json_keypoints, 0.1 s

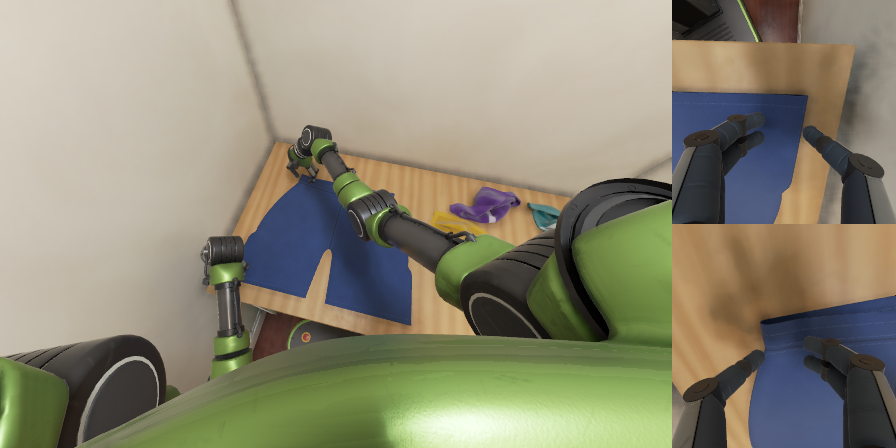R 704 -12 868, 0 0 -100, -51 -86 0, 42, tips 0 -30 145, 12 29 146, -12 29 146. L 386 273 869, 0 0 -100, 50 87 0, 42, tips 0 30 146, 12 -29 147, -12 -29 147. Base. Head -12 64. Camera 94 -12 1662, 43 -9 -90, -21 -98 0
{"right": {"points": [704.8, -12.4, 988.0, 720.1, 14.4, 868.0, 688.4, -38.5, 868.0], "thumb": [0.0, -29.9, 145.5], "index": [11.5, 28.9, 146.3], "middle": [-11.5, 28.9, 146.3]}, "left": {"points": [386.0, 273.0, 988.8, 401.0, 299.6, 868.8, 370.2, 246.3, 868.9], "thumb": [0.0, 29.7, 145.8], "index": [11.5, -29.0, 146.5], "middle": [-11.5, -29.0, 146.5]}, "base": [0.0, 0.0, 0.000], "head": [-0.211, 1.116]}

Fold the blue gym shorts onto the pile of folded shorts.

{"right": {"points": [704.1, -12.3, 968.0, 720.1, 14.3, 848.0, 688.6, -39.2, 848.0], "thumb": [0.0, -30.1, 144.8], "index": [11.5, 29.3, 146.3], "middle": [-11.5, 29.3, 146.3]}, "left": {"points": [385.7, 273.6, 968.2, 401.0, 300.3, 848.2, 370.1, 246.8, 848.2], "thumb": [0.0, 29.9, 145.8], "index": [11.5, -29.3, 146.6], "middle": [-11.5, -29.3, 146.6]}}
